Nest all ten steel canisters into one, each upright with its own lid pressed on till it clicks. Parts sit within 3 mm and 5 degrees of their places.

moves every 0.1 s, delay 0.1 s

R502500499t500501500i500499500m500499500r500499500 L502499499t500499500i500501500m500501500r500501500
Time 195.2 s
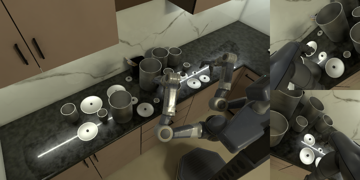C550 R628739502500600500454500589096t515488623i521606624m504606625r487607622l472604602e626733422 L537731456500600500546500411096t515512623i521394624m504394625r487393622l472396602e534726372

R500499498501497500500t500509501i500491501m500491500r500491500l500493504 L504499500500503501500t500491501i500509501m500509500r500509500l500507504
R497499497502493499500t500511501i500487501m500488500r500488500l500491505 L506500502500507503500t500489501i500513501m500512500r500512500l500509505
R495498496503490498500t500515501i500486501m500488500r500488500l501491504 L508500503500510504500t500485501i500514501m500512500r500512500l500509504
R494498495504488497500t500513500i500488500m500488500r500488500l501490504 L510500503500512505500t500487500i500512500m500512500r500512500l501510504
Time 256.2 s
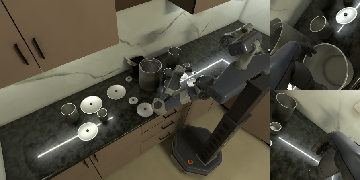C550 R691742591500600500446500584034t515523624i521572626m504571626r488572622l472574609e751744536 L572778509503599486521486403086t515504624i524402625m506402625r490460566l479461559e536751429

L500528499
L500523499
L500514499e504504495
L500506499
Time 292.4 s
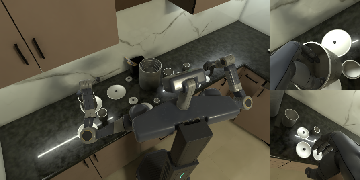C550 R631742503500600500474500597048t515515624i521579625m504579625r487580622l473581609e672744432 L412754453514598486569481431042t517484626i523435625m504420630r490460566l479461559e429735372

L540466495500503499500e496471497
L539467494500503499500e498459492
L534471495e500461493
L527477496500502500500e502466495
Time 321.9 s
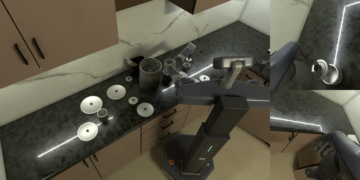C550 R738758519500600500506500600048t515515624i521579625m504579625r487580622l473581609e754759439 L627792604500600500470500405004t515465624i516438625m507455563r490457556l478459551e563743523

L497515498
L497515499501501499500
L497512499
L498507499
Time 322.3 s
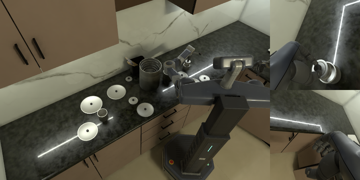C550 R738758519500600500506500600048t515515624i521579625m504579625r487580622l473581609e754759439 L626799604500600500469500405004t515465624i516438625m507455563r490457556l478459551e562747522

L498503499
hold
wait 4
L499499498
hold
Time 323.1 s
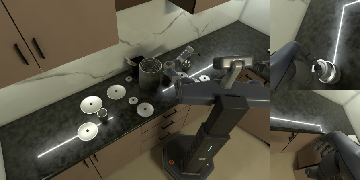C550 R738758519500600500506500600048t515515624i521579625m504579625r487580622l473581609e754759439 L626800604500600500469500405004t515465624i516438625m507455563r490457556l478459551e562749522

L498499499
hold
hold
L499501500
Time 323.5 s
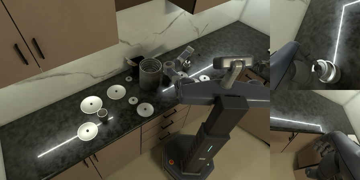C550 R738758519500600500506500600048t515515624i521579625m504579625r487580622l473581609e754759439 L626800604500600500469501405004t515465624i516438625m507455563r490457556l478459551e562749522

L499504501
L499509500
L499514499
L499518498502500500500e500506499
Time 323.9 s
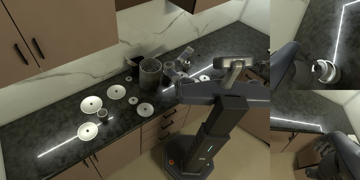C550 R738758519500600500506500600048t515515624i521579625m504579625r487580622l473581609e754759439 L626802605500600500469500405004t515465624i516438625m507455563r490457556l478459551e563750522

L499520497503500501500
L499519497
L499518498502500500500
L499514498
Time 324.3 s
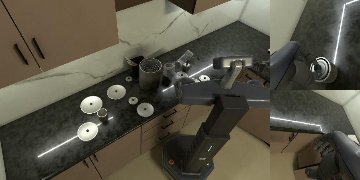C550 R738758519500600500506500600048t515515624i521579625m504579625r487580622l473581609e754759439 L626811604499600503469503405004t515465624i516438625m507455563r490457556l478459551e562753521

L499508499
L499504499
hold
hold
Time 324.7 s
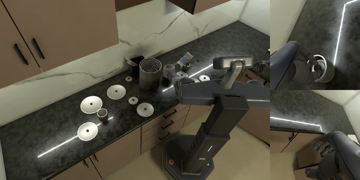C550 R738758519500600500506500600048t515515624i521579625m504579625r487580622l473581609e754759439 L626815604499600504469504405004t515465624i516438625m507455563r490457556l478459551e563756521

hold
Lt501488496i502512496
L499500499t500499500i500500501
Lt500502500i500499500
L499498499t500503500i500498500
L499489498t500504500i500497499
L499476498t500510500i500492500m500500502r500501502l500501502
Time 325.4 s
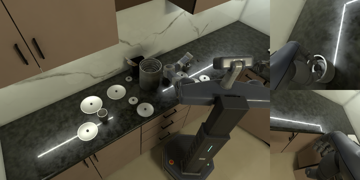C550 R738758519500600500506500600048t515515624i521579625m504579625r487580622l473581609e754759439 L626815604499600504469504405007t515467624i515435626m507455563r490457556l478459551e563755521

L497462498t500516500i500486500m500501506r500504504l500501504
L494453498i500489500m500502508r500501505l500501503e492476503
L489450496m500501507r500501503l501501505e487473501
L482450494t500503500m500500505r500499505
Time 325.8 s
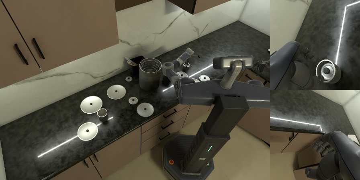C550 R738758519500600500506500600048t515515624i521579625m504579625r487580622l473581609e754759439 L625800604500600505469504405026t515481625i515423626m507457568r490460559l478460554e560748522

L475453491500499500500m500499503l501501504
R498499499 L470456490
L468458490499499500500m500500501r500500502e476481491
L467460489l500500501e477482490
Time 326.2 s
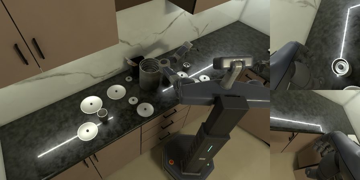C550 R738758519500600500506500600048t515515624i521579625m504579625r487580622l473581609e754759439 L615779601499600505470505405030t515484624i515422626m507456573r490459564l479461559e550739519

L464463486r500501501e475485487
L461467484r500501501e473486484
L458472481e471491481
L457476479e470492478
